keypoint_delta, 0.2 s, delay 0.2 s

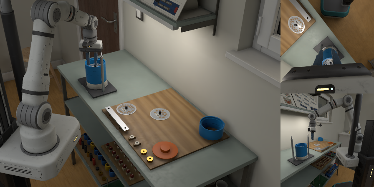R -249 882 1654, -1 100 1, -100 -1 9, 28. Base. Camera 1099, 0 54 84, 100 0 0

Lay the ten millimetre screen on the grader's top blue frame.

R570530436501500498501501498 B500500500
